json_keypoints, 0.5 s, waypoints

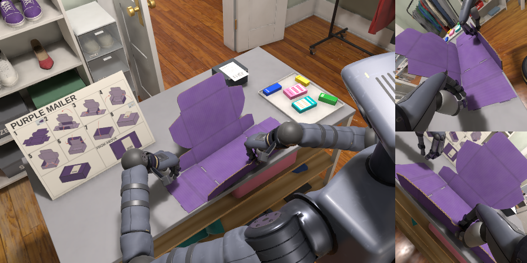R 453 -20 49, 0 0 -100, 96 29 0, 0, tips 15 38 124, 21 51 126, 5 49 123, -13 47 122, -28 49 110. L 542 257 60, 5 1 -100, -34 94 -1, 4, tips 15 -37 124, 21 -57 125, 4 -56 125, -12 -57 122, -28 -59 109. Base. Camera -120 447 988, 62 -29 -73, -50 -86 -8
{"right": {"points": [452.8, -19.6, 169.4, 443.7, -22.8, 49.4, 462.8, -16.9, 49.5], "thumb": [15.3, 37.6, 123.5], "index": [20.8, 50.7, 125.6], "middle": [4.5, 48.7, 122.8], "ring": [-12.8, 47.1, 121.7], "little": [-27.7, 49.4, 109.6]}, "left": {"points": [535.4, 255.4, 179.4, 537.7, 268.3, 59.5, 545.9, 245.5, 59.6], "thumb": [15.2, -37.1, 124.2], "index": [20.9, -56.8, 125.0], "middle": [4.1, -56.1, 125.0], "ring": [-12.4, -57.2, 121.8], "little": [-27.8, -58.5, 108.9]}, "base": [0.0, 0.0, 0.000]}

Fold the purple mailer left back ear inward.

{"right": {"points": [452.6, -19.5, 168.9, 443.6, -22.9, 48.9, 462.7, -17.0, 48.9], "thumb": [18.8, 68.0, 108.2], "index": [18.7, 27.0, 113.4], "middle": [4.9, 43.7, 120.2], "ring": [-12.7, 46.8, 121.6], "little": [-27.6, 49.3, 109.6]}, "left": {"points": [545.3, 299.5, 176.2, 545.7, 313.3, 56.3, 555.2, 290.3, 56.3], "thumb": [15.0, -36.6, 124.5], "index": [20.9, -57.1, 125.4], "middle": [4.1, -55.7, 125.0], "ring": [-12.5, -57.3, 121.8]}}
